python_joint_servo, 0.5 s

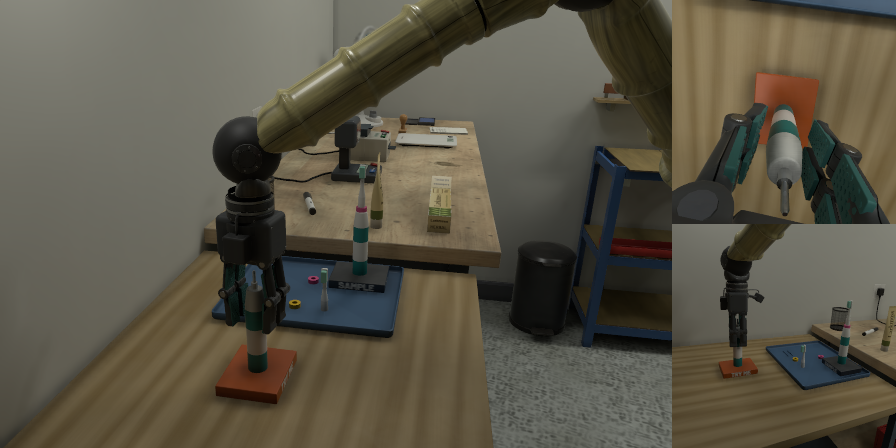R joints 140 -9 2 83 7 -58 119, 848 -109 112, -1 0 -100, -90 43 1, 45. Torso joints 505. Camera 793 611 514, -7 -93 -35, -100 8 1
arm.servo_j([2.446, -0.162, 0.027, 1.442, 0.125, -1.006, 2.070])
arm.gripper.move(0.045)
torso.move(0.505)

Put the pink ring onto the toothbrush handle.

arm.servo_j([2.533, -0.114, 0.017, 1.388, 0.091, -1.147, 2.037])
arm.gripper.move(0.041)
